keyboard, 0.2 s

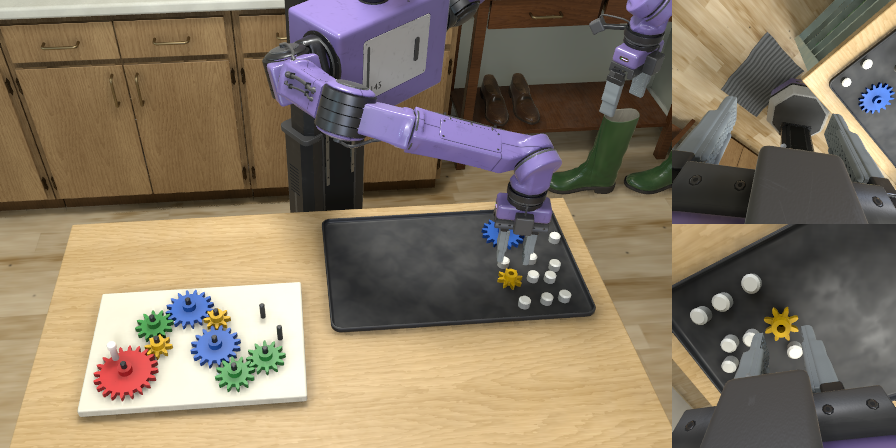R 331 966 947, -3 99 -13, -99 -1 15, 36. L 567 788 1205, 0 100 0, -75 0 -66, 94. Base. Camera 1912, 0 68 73, 100 1 0

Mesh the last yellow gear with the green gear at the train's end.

R> d2 f10
